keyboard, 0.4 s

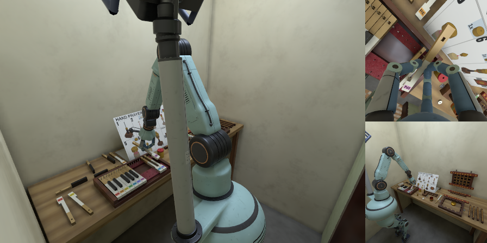R -216 527 904, -22 95 21, 42 -10 90, 7, tips 0 -17 146, 5 7 143, -5 7 143. Base. Camera 649, 0 37 93, 100 -1 0

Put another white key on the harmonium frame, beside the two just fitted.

> d63 f33 s11 k14 e14 l6 z8
